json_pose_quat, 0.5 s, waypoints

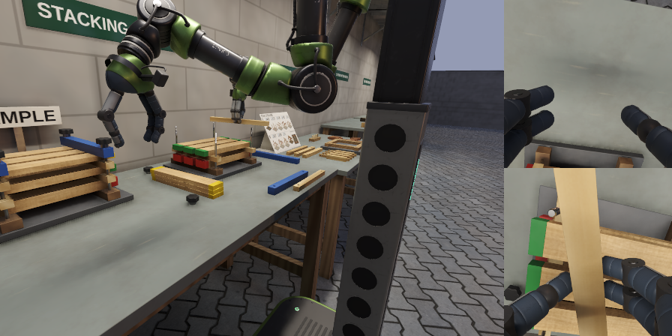R 550 -199 227, -1 4 -100, -28 96 4, 19, tips 0 -19 144, 12 17 147, -12 18 146. L 296 476 257, 0 0 -100, -8 100 0, 57, tips 0 37 145, 12 -37 147, -12 -36 147. Base. Camera -194 780 354, 54 -80 -28, -82 -57 4
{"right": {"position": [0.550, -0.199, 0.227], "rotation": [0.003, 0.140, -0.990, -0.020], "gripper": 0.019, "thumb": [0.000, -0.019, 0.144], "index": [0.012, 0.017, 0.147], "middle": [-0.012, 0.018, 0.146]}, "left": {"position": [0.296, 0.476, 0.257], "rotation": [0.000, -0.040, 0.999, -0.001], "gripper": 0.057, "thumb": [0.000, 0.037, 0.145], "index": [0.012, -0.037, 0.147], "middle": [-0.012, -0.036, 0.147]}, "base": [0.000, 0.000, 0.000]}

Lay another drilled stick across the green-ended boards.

{"right": {"position": [0.627, -0.212, 0.230], "rotation": [0.002, -0.014, -1.000, -0.020], "gripper": 0.004, "thumb": [0.000, -0.001, 0.136], "index": [0.012, 0.001, 0.140], "middle": [-0.012, 0.003, 0.140]}, "left": {"position": [0.295, 0.476, 0.257], "gripper": 0.056, "index": [0.012, -0.036, 0.147], "middle": [-0.012, -0.036, 0.146]}}
